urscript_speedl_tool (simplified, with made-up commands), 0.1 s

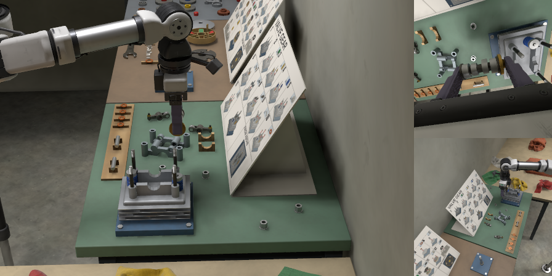R -72 725 1296, 0 100 0, 3 0 -100, 75. Base. Camera 890, -1 51 86, 100 1 0

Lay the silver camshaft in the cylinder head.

speedl(in_tool([-0.089, 0.203, -0.043, 0.01, 0.00, 0.04]), a=5)
rq_move(103)
set_base([0.000, 0.000, 0.00])
